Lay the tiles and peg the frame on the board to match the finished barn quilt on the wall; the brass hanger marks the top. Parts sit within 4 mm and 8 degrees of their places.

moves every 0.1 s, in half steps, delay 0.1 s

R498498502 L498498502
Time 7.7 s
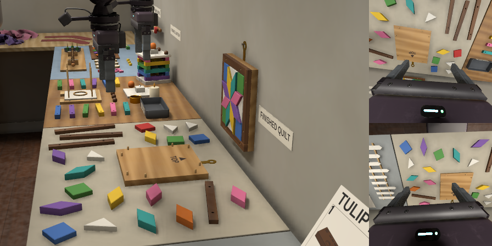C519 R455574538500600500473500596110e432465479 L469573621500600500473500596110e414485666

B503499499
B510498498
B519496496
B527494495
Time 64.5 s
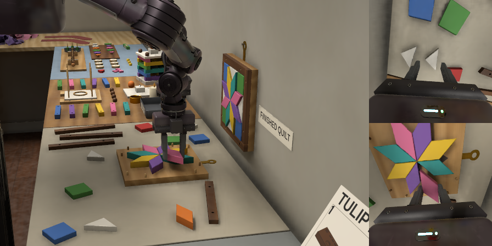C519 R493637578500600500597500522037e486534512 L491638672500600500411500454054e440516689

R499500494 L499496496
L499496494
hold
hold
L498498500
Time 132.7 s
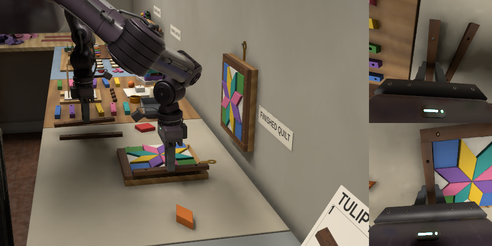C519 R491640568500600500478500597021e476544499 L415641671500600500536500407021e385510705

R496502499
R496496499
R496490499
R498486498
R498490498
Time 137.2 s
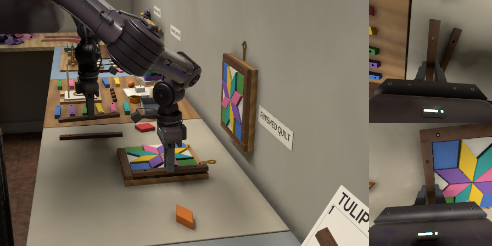C519 R491641568500600500478500597026e476545499 L422635664500600500533500406021e386510706

L574496434500504500500
L574498432500504500500
R498496500 L572498432500504500500
R498488498 L572498432500504500500e597538470
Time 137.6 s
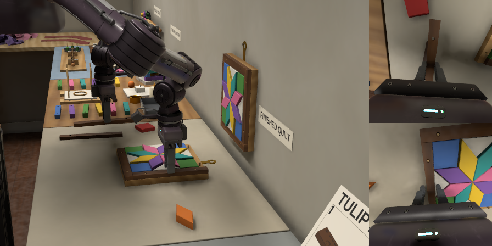C519 R491641568500600500478500597028e476545499 L438634650500600500530500405021e403519704

R499482496 L573498430500504500500e596534462
R503486484 L573498430500506500500e592530455
R508492475 L573498430
R507502477 L574498432500504498500
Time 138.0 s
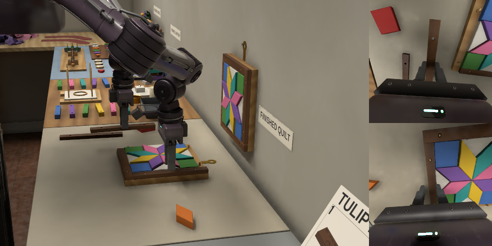C519 R491638566500600500478500597028e476544498 L454634635500600500527500404021e424527695

R505508485 L572498432500504498500
R500514492 L565498439500504500500
R498516498 L557498447500504500500
R498514500 L544502460500504498500
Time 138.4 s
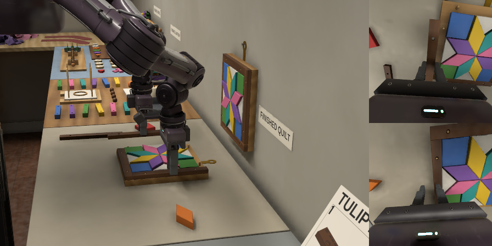C519 R493641563500600500478500597028e475543495 L470634621500600500524500403021e439532683

L528506473
R496486501 L513506487500502500500
R495470497500500500540e510484494 L503504495
R492462480500498500540
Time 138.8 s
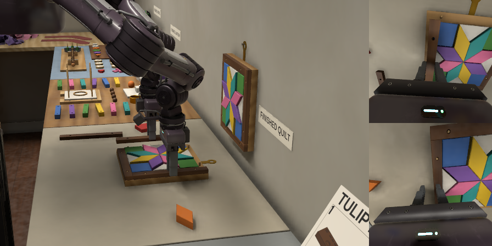C519 R493640563500600500478500597028e475544495 L476636616500600501522501403021e445534676

R485464458500496500540
R474468433500494500540 L498498500
R466470413500494500540
R464466404500494500540
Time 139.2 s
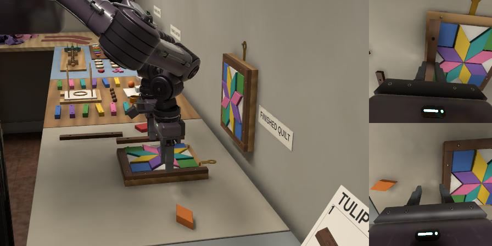C519 R489632552500600500474500597053e473538486 L476636616500600500522500403021e445534675

R465462408500494500540
R472468430500494500535
R481478455
R491488476498498500500
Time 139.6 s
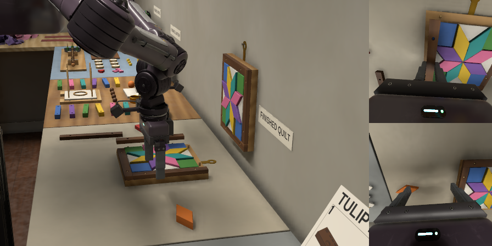C519 R482625534500600501470499595110e464529468 L476636616500600501522501403021e446534675

R496494491
hold
hold
hold
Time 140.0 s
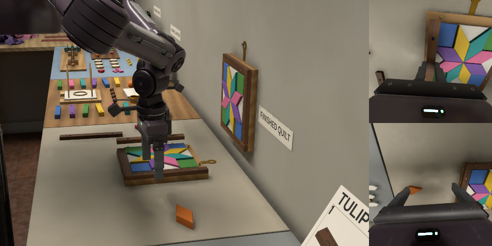C519 R481624532500600500470500595110e462527465 L476636616500600501522500403021e446534675

hold
hold
R497498503 L497498503
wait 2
L498500502
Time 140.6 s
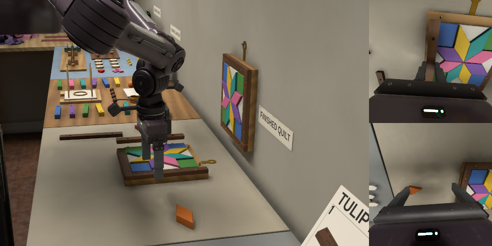C519 R481624532500600500470500595110e462527466 L476636616500600501522500403021e445534676

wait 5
L496500507
L495500513
L493500515
L493500515
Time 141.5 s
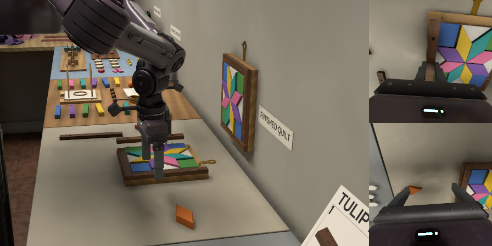C519 R481624532500600500470500595110e462527466 L476636617500600501522501403021e445534677

L496500509
L497500503
L498502502
L498506502
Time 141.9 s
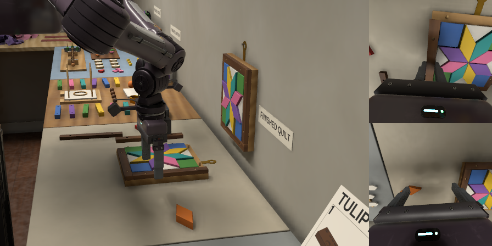C519 R481624532500600500470500595110e462527466 L475636619500600500522500403021e444534678

L498514502
L498518500
L498512498498500500500
L499506496
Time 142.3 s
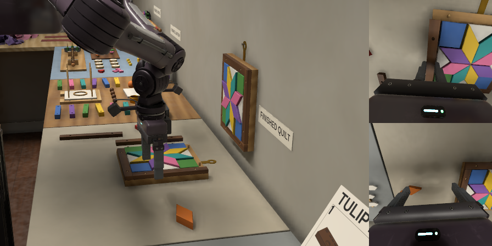C519 R481624532500600500470500595110e462527466 L475639619500600501522501403021e444535677

hold
L498502498
hold
L500502498
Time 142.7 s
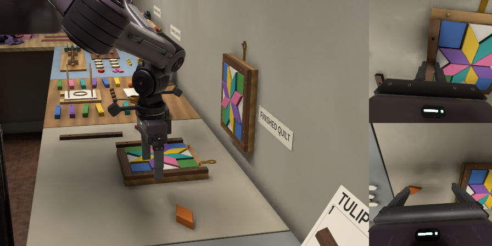C519 R481624532501600500470500595110e462527466 L475640619500600500522500403021e444535677

hold
hold
L500504500
L500506500
hold
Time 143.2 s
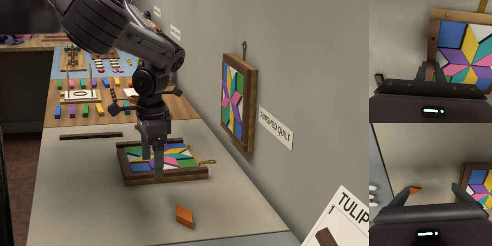C519 R481624532500600500470500595110e462527466 L475640618500600500522500403021e444535676

hold
L500502500
L500496500
L500492500
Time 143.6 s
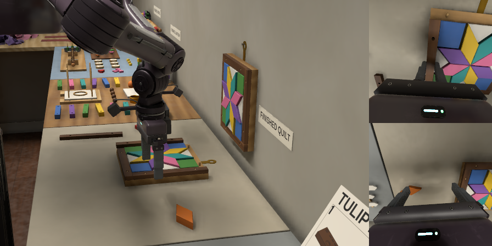C519 R481624532500600500470500595110e462527466 L475640618500600500522500403021e444536676

L498486502
hold
L498494502
hold
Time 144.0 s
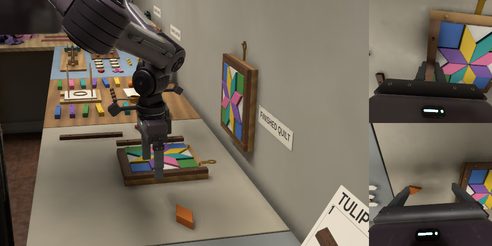C519 R481624532501600500470500595110e462527466 L475638618500600500522500403021e444535677

hold
hold
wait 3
L495504503
L494508507
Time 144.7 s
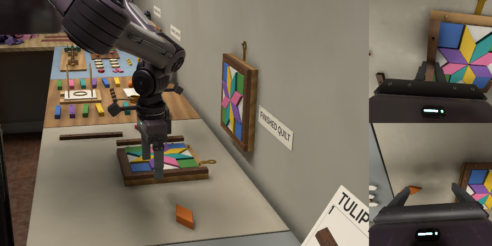C519 R481624532500600500470500595110e462527466 L475638618500600500522500403021e444535677

L495508505
L496506499
hold
L498500498
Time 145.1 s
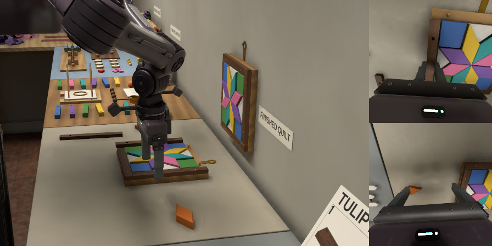C519 R481624532500600500470500595110e462527466 L475640619500600500522500403021e443535677

L500502498
L503502497
hold
hold
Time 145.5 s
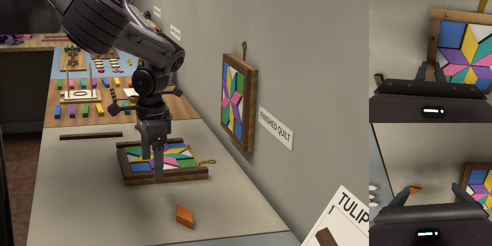C519 R481624532501600500470500595110e462527466 L475640618500600500522500403021e444536676

hold
L498498502
hold
L497498503
L498498502
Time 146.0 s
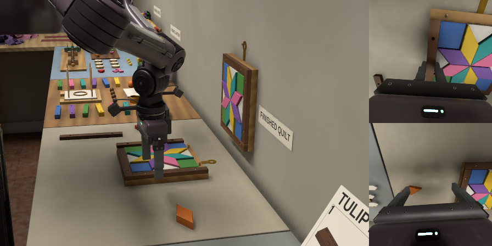C519 R481624532500600500470500595110e462527466 L475641618500600500522500403021e444536676

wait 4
L498498500
hold
L498500502
L498502502
L498504502
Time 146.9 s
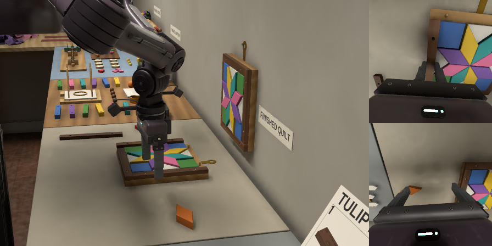C519 R481624532500600500470500595110e462527466 L475640618500600500522500403021e444536676

hold
hold
hold
L498498502500500500510
L498496502500500500507
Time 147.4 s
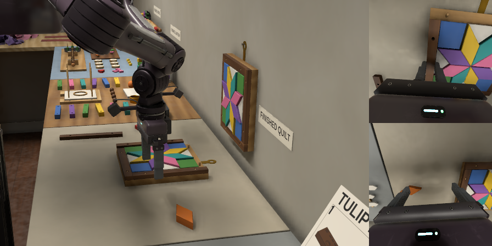C519 R481624532500600500470500595110e462527466 L475641618500600500522500403021e444536676

hold
hold
hold
hold
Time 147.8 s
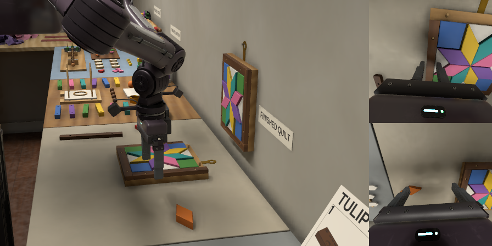C519 R481624532500600500470500595110e462527466 L475641618500600500522500403028e444536676

hold
L498498500
L498490502
L497482503
L491484512e500486510
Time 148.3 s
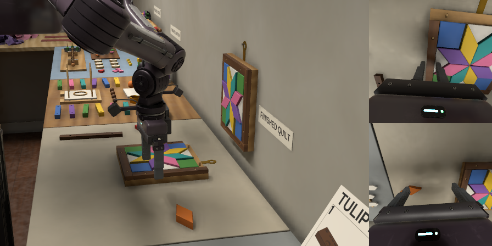C519 R481624532500600500470500595110e462527466 L475639618500600500522500403028e444536676

L487494522
L487502522
L490508516
L494514509
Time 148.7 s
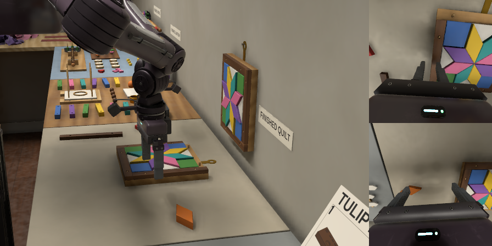C519 R481624532500600500470500595110e462527466 L473639622500600500522500403028e442533680

L497518503
L498514500
hold
L498488500
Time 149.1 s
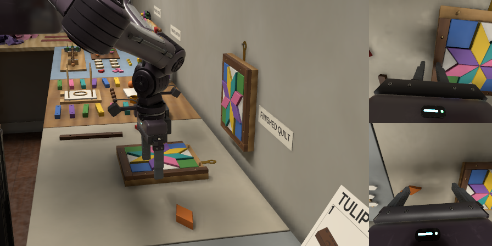C519 R481624532500600500470500595110e462527466 L473642623500600500522500403028e442535679

L495472503500500498510
L485462511
L467464519
L451478528500502500500
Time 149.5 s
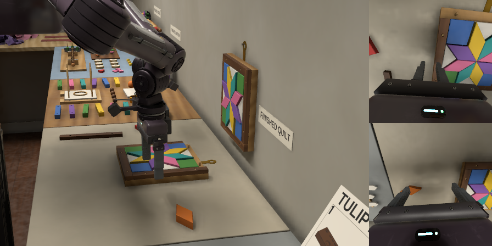C519 R481624532500600500470500595110e462527466 L471636624501600500522500403028e440532682

L434494539
L422500546
L417500549500502500500
L413500550
